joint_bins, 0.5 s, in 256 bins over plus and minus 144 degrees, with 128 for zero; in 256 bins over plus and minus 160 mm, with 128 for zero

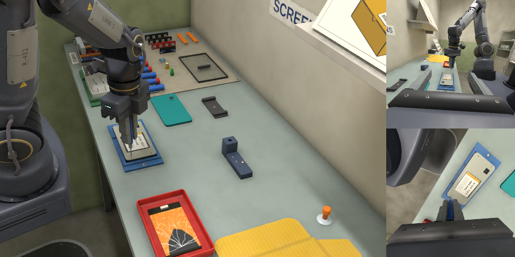R joints 13 7 25 134 -31 48 -83, 295 -196 80, 0 0 -100, 89 45 0, 12. L joints 20 37 2 110 53 89 -147, 371 100 164, -20 -98 0, -98 20 0, 94. Torso joints 498. Base. Camera -14 -908 640, 46 68 -58, 83 -55 1

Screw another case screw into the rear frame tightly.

130 129 130 128 127 127 97 0 128 128 128 128 128 128 128 217 128 128 128 128
